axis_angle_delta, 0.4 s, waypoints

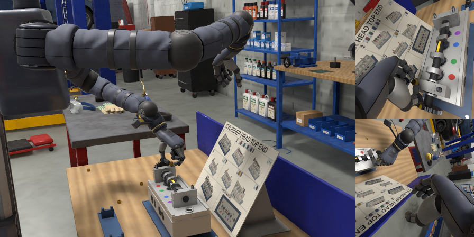R 640 -50 1234, 37 12 -92, -38 92 -4, 44, tips 15 17 124, 21 76 126, 4 76 125, -12 77 122, -27 78 110. L 475 114 927, -1 0 -100, -65 76 1, 8, tips 18 -31 107, 18 -63 108, 6 -43 74, -10 -40 66, -22 -39 59. Base. Camera 54 -1274 1452, 30 92 -23, 95 -32 -5

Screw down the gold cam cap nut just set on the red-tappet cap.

right position: 0.0 0.0 0.0; gripper: 4.4; thumb: 0.0 0.0 0.0; index: 0.0 0.1 0.0; middle: 0.0 0.1 0.0; ring: 0.0 -0.1 0.0; little: 0.0 0.0 0.0
left position: 0.0 0.2 0.0; rotation: 0.00 -0.01 1.00 45.5; gripper: 0.8; thumb: 0.0 0.0 0.0; index: 0.0 0.0 0.1; middle: 0.0 0.0 0.0; ring: 0.0 0.0 0.0; little: 0.0 0.0 0.0
base: 0.0 0.0 0.0
